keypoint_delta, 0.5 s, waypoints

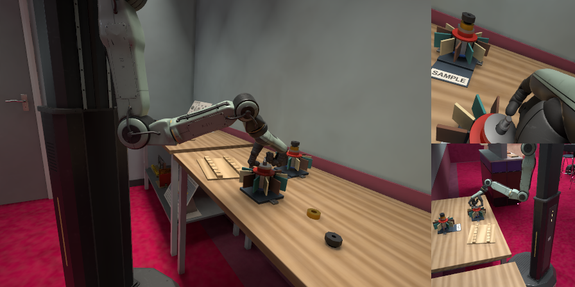R 199 258 720, -4 97 22, 98 -1 21, 29, tips 22 23 129, 22 90 131, 8 53 81, -13 50 72. Base. Camera 372, 1 24 97, 100 -6 0

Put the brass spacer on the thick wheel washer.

R542495459504500501495500499t500500500i500500500m500499508r500499506 B500500500
